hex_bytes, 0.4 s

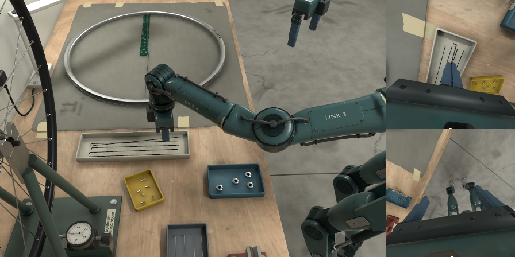R 322 532 880, 0 100 0, 68 0 74, 110. L -77 738 663, 1 100 0, 12 0 -99, 1. Camera 796, 0 73 68, 100 0 0

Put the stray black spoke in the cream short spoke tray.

8008008008008008000007637F388D7FC81B8EDFFF
